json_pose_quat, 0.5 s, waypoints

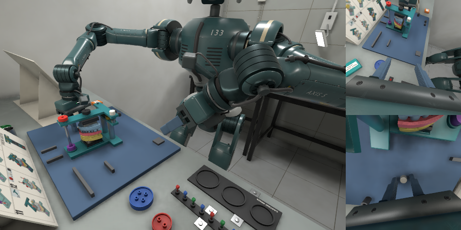R 495 -304 880, 0 0 -100, 98 22 0, 33. L 461 137 1042, 0 -71 -71, -100 0 0, 64. Base. Camera 759 342 1249, -72 -52 -46, -60 80 3
{"right": {"position": [0.495, -0.304, 0.880], "rotation": [0.000, -0.624, -0.781, -0.002], "gripper": 0.033}, "left": {"position": [0.461, 0.137, 1.042], "rotation": [0.270, 0.652, -0.654, 0.272], "gripper": 0.064}, "base": [0.000, 0.000, 0.000]}

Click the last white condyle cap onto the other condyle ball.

{"right": {"position": [0.495, -0.304, 0.883], "gripper": 0.000}}
